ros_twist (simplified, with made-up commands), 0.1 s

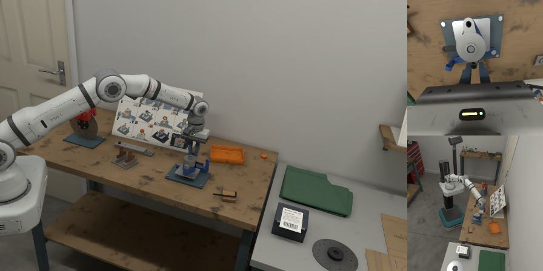R 758 158 95, 1 0 -100, -82 58 0, 17. Base. Camera 379 -1023 852, 29 83 -47, 95 -28 10

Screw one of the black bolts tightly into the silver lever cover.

twist: {linear: {x: 0.059, y: -0.022, z: 0.000}, angular: {x: 0.00, y: 0.00, z: 0.00}}
gripper: {position: 0.015}
cmd_vel: {linear: {x: 0.000, y: 0.000}, angular: {z: 0.00}}
